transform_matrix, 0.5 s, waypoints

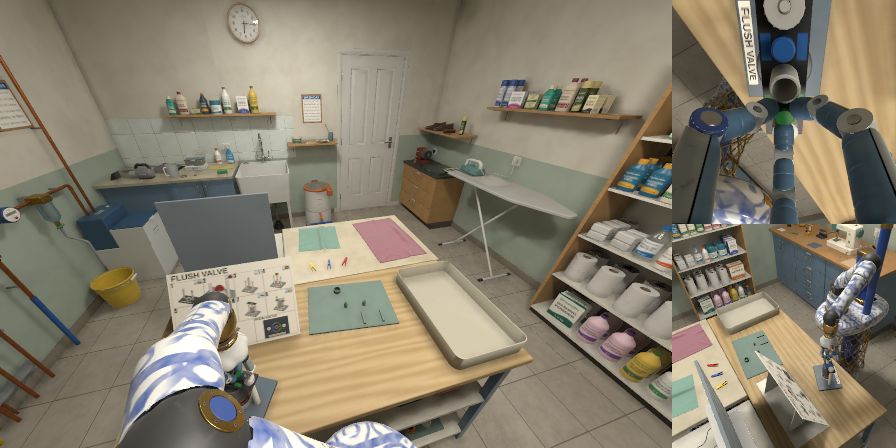R 392 298 987, 1 1 -100, 55 -83 0, 12, tips 0 -14 146, 12 7 146, -13 7 146. Base. Camera 27 128 1624, 83 -22 -51, -25 -97 0
matrix: 0.834 0.552 0.012 0.392 0.552 -0.834 0.009 0.298 0.015 -0.001 -1.000 0.987; gripper: 0.012; thumb: 0.000 -0.014 0.146; index: 0.012 0.007 0.146; middle: -0.013 0.007 0.146
base: 0.000 0.000 0.000

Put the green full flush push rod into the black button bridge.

matrix: 0.834 0.552 0.013 0.392 0.552 -0.834 0.010 0.299 0.016 -0.001 -1.000 0.985; gripper: 0.000; thumb: 0.000 -0.013 0.145; index: 0.011 0.006 0.146; middle: -0.012 0.006 0.145
